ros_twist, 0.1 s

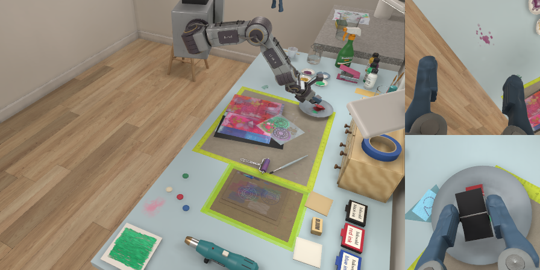R 572 -175 76, 68 43 -60, 54 -84 0, 30. L 370 323 293, 13 -4 -99, 43 -90 10, 72. Base. Camera 288 -1363 832, -14 74 -66, 98 19 0

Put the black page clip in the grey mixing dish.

right_twist: {linear: {x: -0.003, y: 0.001, z: -0.093}, angular: {x: -0.04, y: 0.03, z: 0.00}}
right_gripper: {position: 0.000}
left_twist: {linear: {x: 0.000, y: 0.000, z: 0.000}, angular: {x: 0.00, y: 0.00, z: 0.00}}
left_gripper: {position: 0.072}
cmd_vel: {linear: {x: 0.000, y: 0.000}, angular: {z: 0.00}}
